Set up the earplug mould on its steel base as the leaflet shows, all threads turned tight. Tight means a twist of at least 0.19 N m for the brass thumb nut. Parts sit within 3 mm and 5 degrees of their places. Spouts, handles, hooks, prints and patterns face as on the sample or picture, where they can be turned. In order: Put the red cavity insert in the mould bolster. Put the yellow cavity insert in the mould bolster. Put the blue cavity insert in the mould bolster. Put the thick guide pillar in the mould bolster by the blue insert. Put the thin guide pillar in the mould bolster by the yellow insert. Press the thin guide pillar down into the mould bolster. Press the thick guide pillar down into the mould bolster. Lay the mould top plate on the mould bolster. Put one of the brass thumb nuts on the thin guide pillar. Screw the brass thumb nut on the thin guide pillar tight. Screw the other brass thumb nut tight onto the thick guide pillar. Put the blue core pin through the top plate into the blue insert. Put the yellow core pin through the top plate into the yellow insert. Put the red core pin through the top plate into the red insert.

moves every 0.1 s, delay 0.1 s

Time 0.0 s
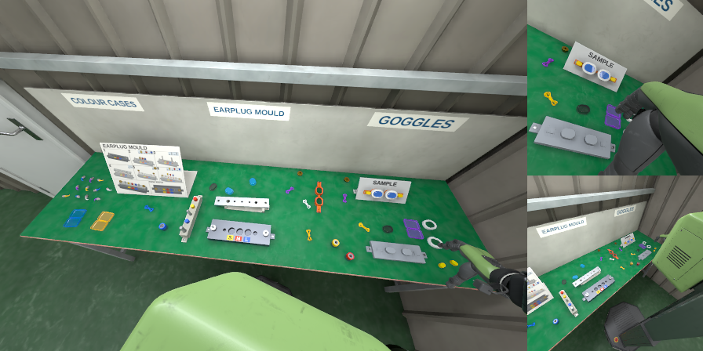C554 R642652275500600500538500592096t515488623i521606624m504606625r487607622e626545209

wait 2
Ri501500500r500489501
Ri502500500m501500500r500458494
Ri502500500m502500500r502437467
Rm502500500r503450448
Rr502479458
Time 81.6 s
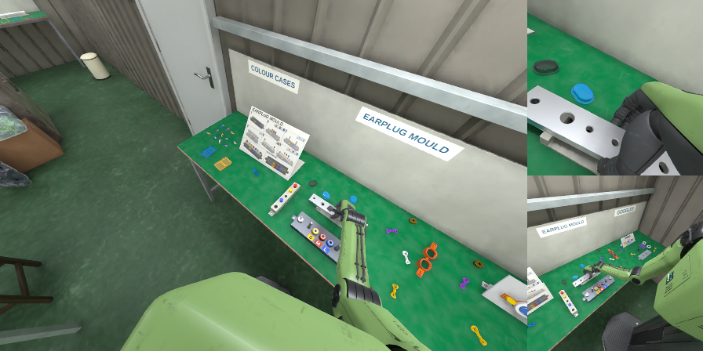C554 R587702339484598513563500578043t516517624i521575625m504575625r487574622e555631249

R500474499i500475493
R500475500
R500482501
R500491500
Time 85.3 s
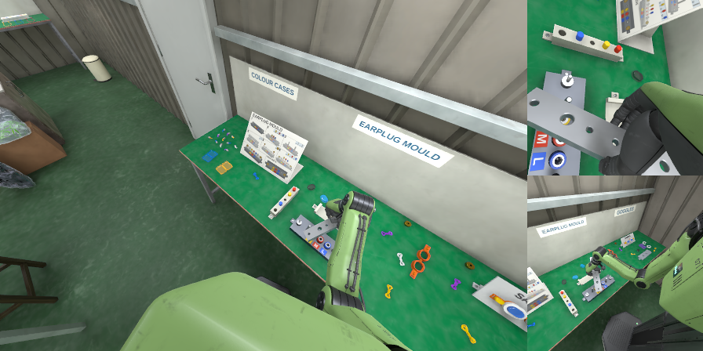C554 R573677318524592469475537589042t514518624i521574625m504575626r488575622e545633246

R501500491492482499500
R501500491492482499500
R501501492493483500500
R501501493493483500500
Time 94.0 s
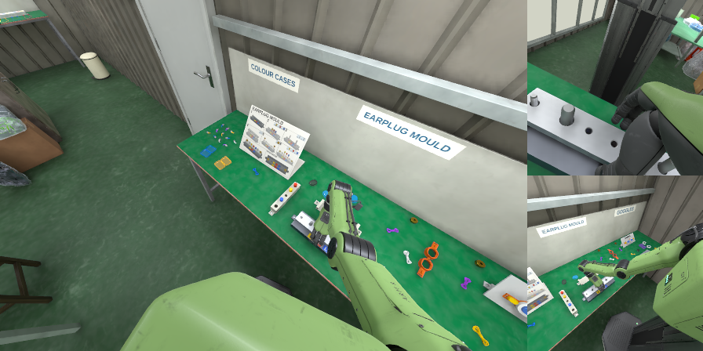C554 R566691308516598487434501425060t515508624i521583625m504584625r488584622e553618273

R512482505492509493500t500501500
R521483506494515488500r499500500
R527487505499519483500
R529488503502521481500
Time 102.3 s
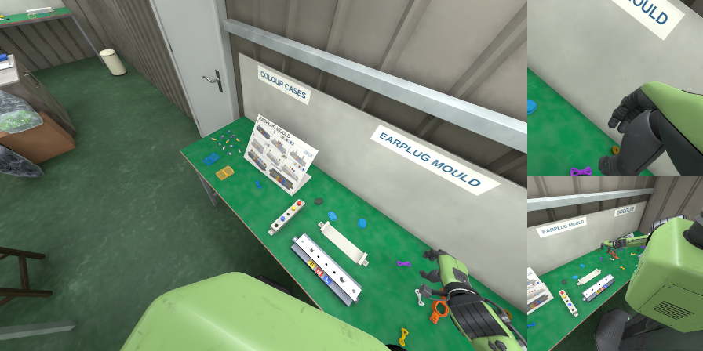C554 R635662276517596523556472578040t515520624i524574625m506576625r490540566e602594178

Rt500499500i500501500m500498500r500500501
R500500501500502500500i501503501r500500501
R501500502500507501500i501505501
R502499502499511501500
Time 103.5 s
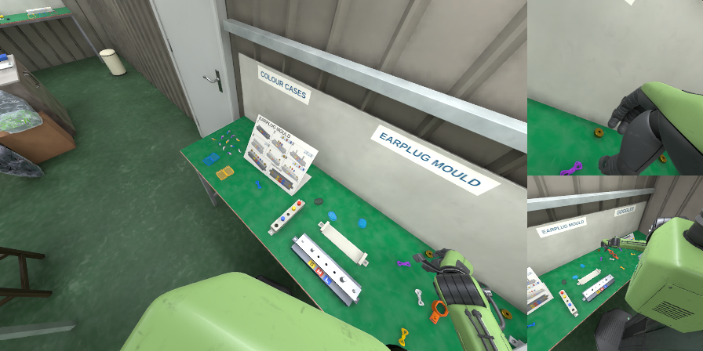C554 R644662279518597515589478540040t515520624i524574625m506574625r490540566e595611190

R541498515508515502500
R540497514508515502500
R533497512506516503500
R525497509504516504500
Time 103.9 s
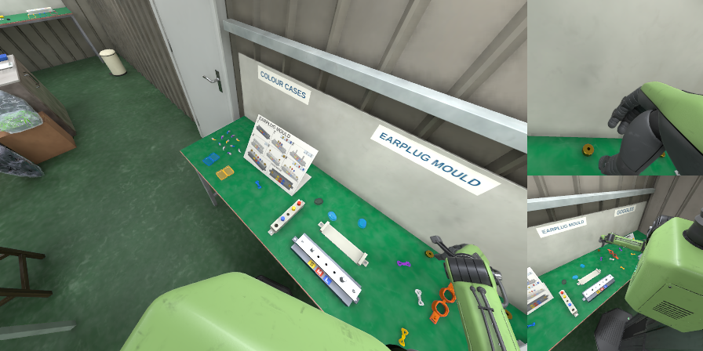C554 R658662285518596521596478519040t515520624i524574625m506574625r490540566e596614200

R519497506503516505500
R516497504503517506500
R514498504503517506500
R514498504503516506500
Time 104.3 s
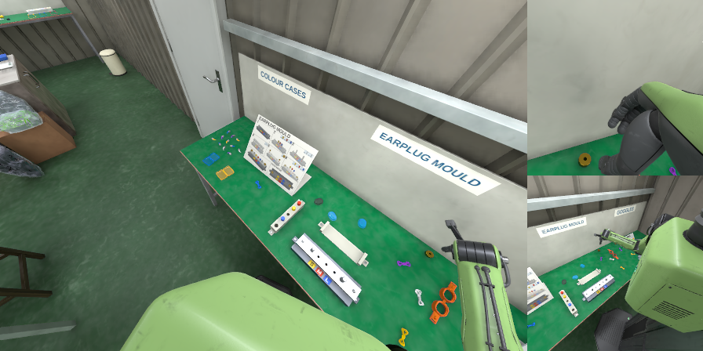C554 R666661288514597522599488491040t515520624i524574625m506574625r490540566e598616215

R514499504504516506500
R514499504504515506500
R514498504503514505500
R512499504502510504500
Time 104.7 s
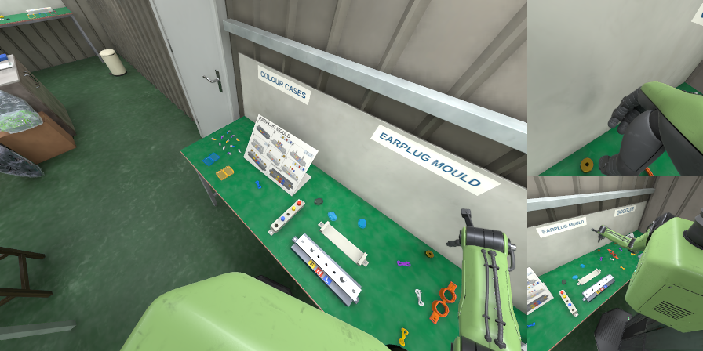C554 R672661290511597524596496471040t515520624i524574625m506574625r490540566e599615223

R509502503501504502500
R506503501
R503501500500500500500
hold
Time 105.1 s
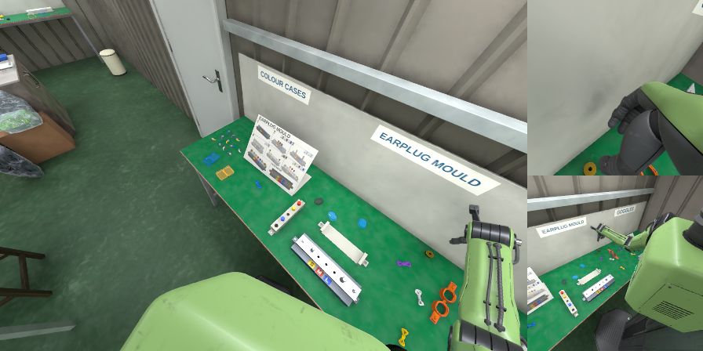C554 R675662292509597524594500465040t515520624i524574625m506574625r490540566e600613230

hold
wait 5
R500501500
R500506500e500507499
R499513500e500514499
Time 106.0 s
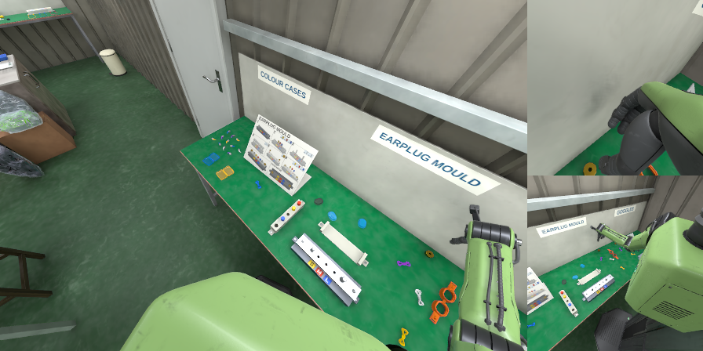C554 R675662292509597524594500465040t515520624i524574625m506574625r490540566e600613230

R500520500e500520500
R500525500e499522501
R500528501e499523501
R500525501e499523500
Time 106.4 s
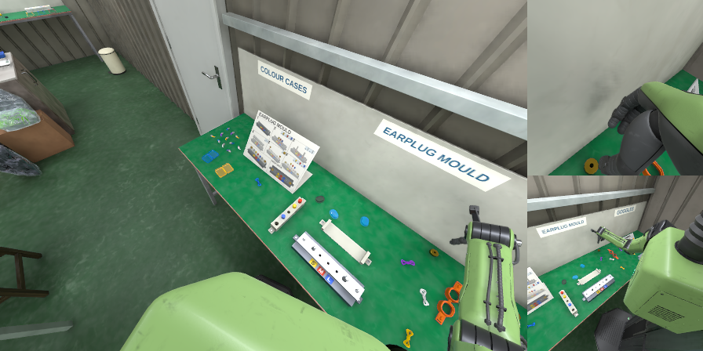C554 R675662291509597524594500465040t515520624i524574625m506574625r490540566e600613230

R500522501e500522500
R499522500e500522500
R499522500e500522500
R500522500e500522500
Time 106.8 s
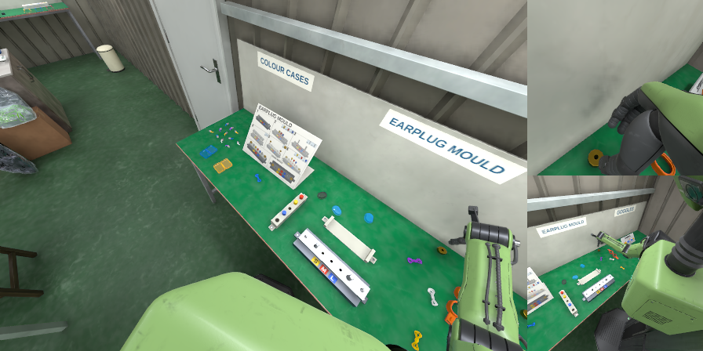C554 R675663291509597525594500465040t515520624i524574625m506574625r490540566e600613230

R500522501e500522500
R500523501e500522500
R500521500e500522500
R500515500e501521499
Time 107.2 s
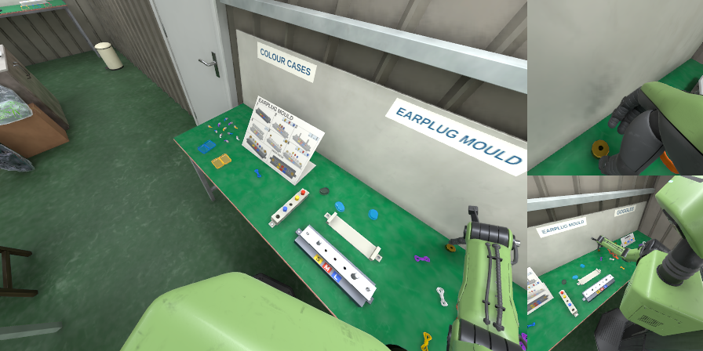C554 R675663291509597525594500465040t515520624i524574625m506574625r490540566e600613230

R500508500e501513499
hold
hold
hold
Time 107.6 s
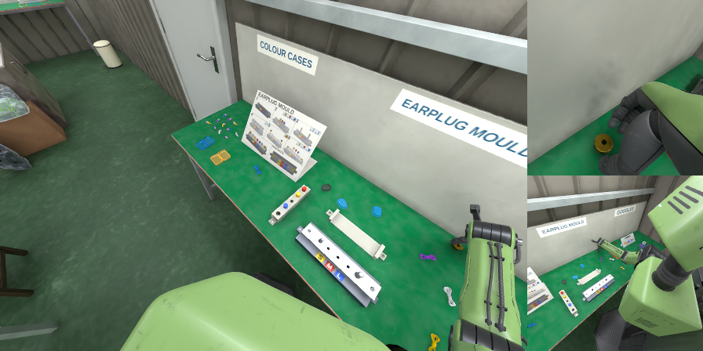C554 R675661292510597524594500465040t515520624i524574625m506574625r490540566e600613230

hold
R501502500
R502504501499499501500
R504507502498496501500
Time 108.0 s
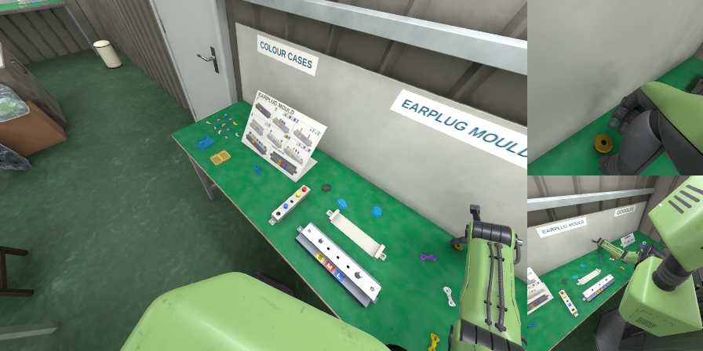C554 R675662291509597524594500465040t515520624i524574625m506574625r490540566e600613230

R506510503497494501500
R505513502497494501500
R503515502498495501500t500504500i500496500m500496500
R501513501499496500500t500507500i500492500m500492500
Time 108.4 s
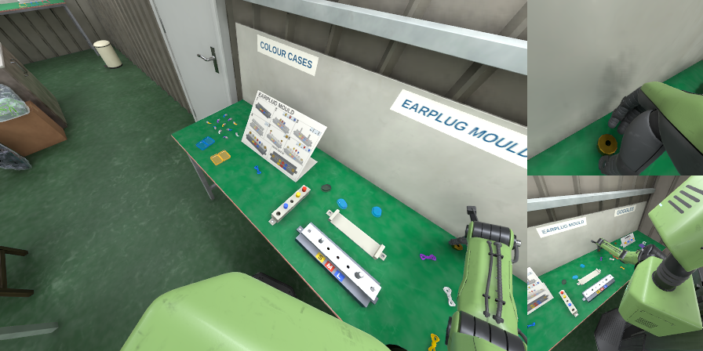C554 R677666292506598521596500471040t515520624i524574625m506574625r490540566e601612233

R500508500t500505499i500497499m500498499r500500499
R500504500t500502500i500497500m500498500r500500501
R500502500500500500500t500503500i499500500m500496500r500500501
R500500500i500501501m500496501
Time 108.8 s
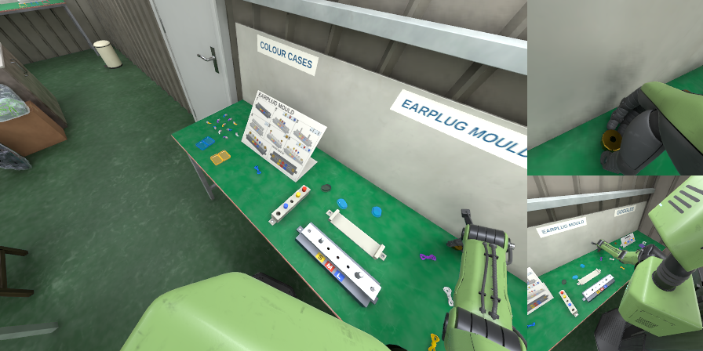C554 R678670293505598521597500475029t515525624i524569625m506570625r490540566e600612235

Rt500503500i500502500m500496500
R500499500i500498499m500499499r500500499
R500495500500500499500t500509498i499494499m500496498r500500497
R499489500500499498500t501514496i499492498m500494497
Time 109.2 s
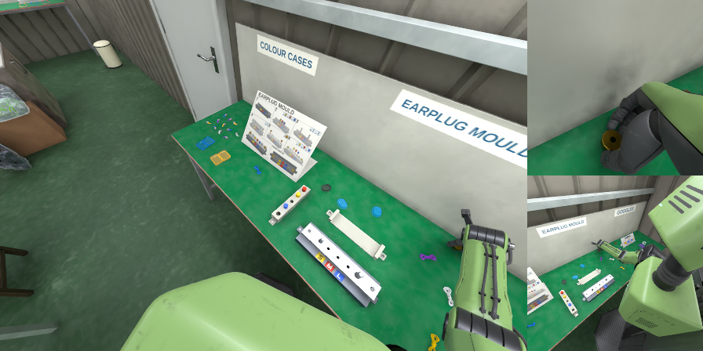C554 R678670293505598521597500475027t516527624i524569625m506567625r490540567e600612235

R498484500499495495500t500510497i500495499m500495498r500500497
R497482500499490493500t501510498i500494499m500494499r500500497
R494480501499487491500t501511497m500494498r500500497
R491479501499485490500t501513497i499493499m500493498r500500497
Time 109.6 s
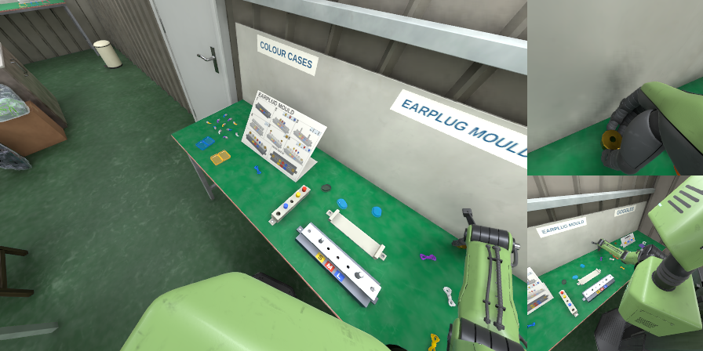C554 R677664292510597520598493483024t515528624i524567625m506566625r490540563e600613229

R488480501500485490500t501515496i499493498m500493497r500500497
R486483500500485490500t501516495i499492498
R484485500501484490500t501517495i499491498m499491497r500501497
R484488500502484491500
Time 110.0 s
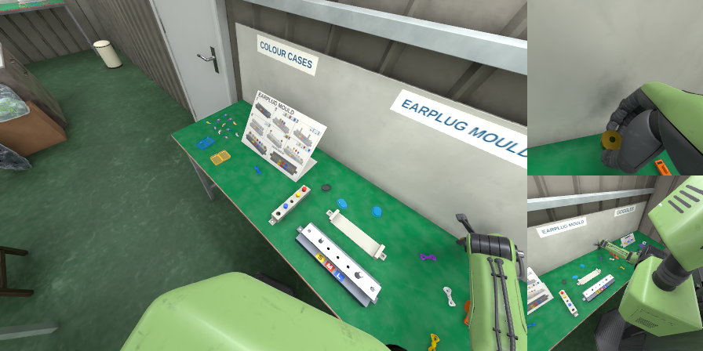C554 R672654292521595523597476508023t515528624i524566625m507566625r490540559e600613213

R484490501502484492500
R482491501502484493500t502517495m500492497r500501499
R475490501502485495500
R467489501502486497500
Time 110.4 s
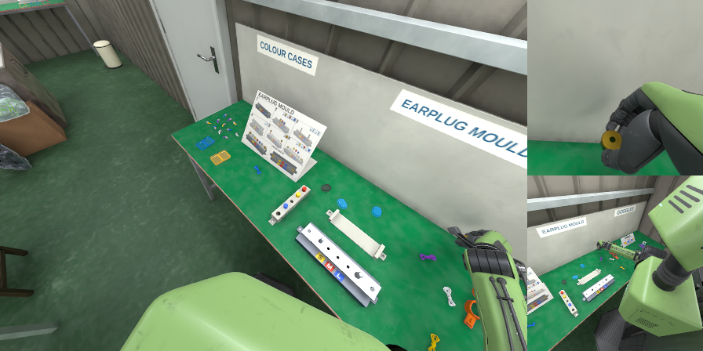C554 R666650293526592531590466526023t515528624i524566626m506565625r490541557e601611203

R462490501501488499500
R461492501500491500500
R469495501500494501500
R480498500500496501500
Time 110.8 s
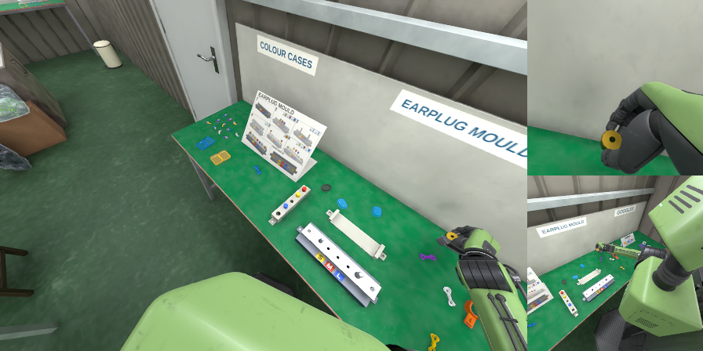C554 R650645294522590537583462542023t516528624i524566626m506565625r490542556e601606193

R490500500
hold
hold
hold
